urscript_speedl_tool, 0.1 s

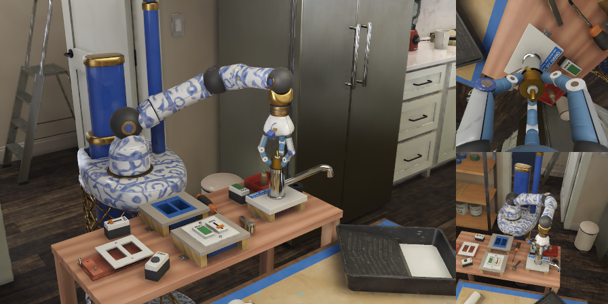R 149 617 1506, 0 100 1, -65 -1 76, 33, tips 0 -24 145, 22 13 146, -21 13 146. Base. Camera 787, 0 36 93, 100 1 0

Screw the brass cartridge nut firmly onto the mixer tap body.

speedl(in_tool([-0.003, -0.007, 0.001, 0.00, 0.01, -0.14]), a=5)
rq_move(197)
set_thumb([0.000, -0.048, 0.016])
set_index([0.062, 0.036, 0.022])
set_middle([-0.057, 0.036, 0.021])
set_base([0.000, 0.000, 0.00])
